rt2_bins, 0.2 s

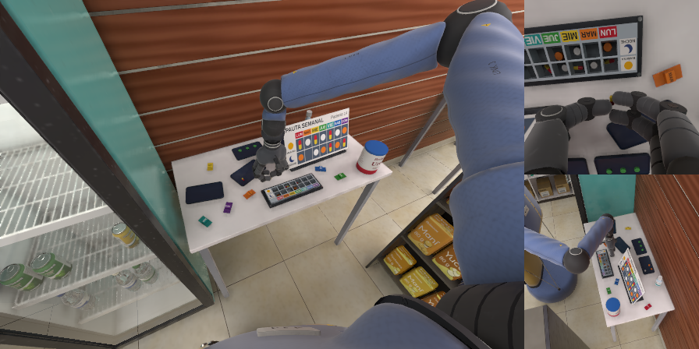R 697 -175 36, 7 0 -100, -5 100 0, 0, tips 0 -11 158, 15 10 160, -15 7 159. Base. Camera 134 -22 686, 66 -14 -74, -21 -98 0

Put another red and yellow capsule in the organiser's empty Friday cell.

0 111 93 127 128 132 167 255 128 128 128 128 128 128 128 128 128 128 128 128
